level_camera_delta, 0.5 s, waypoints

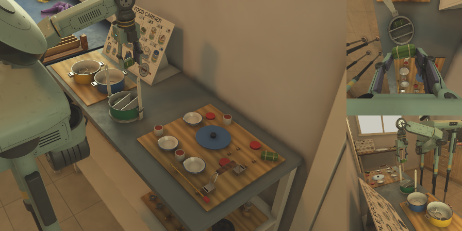R -165 695 1179, 1 100 1, 80 -1 59, 55. Base. Camera 1742, 0 63 78, 100 0 0

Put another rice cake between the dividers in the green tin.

R464524510500485500499
